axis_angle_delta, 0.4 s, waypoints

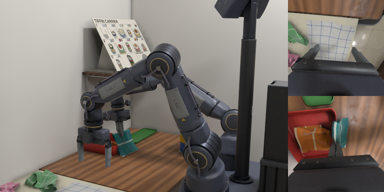R 630 -185 91, -11 0 -99, -99 1 11, 2. L 434 311 146, 0 0 -100, -100 2 0, 109. Base. Camera -327 1354 625, 46 -87 -18, -88 -47 1

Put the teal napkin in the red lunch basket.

right position: 7.2 -0.1 -1.8; rotation: 0.00 -1.00 0.01 15.4; gripper: 0.1
left position: 0.0 0.0 0.0
base: 0.0 0.0 0.0
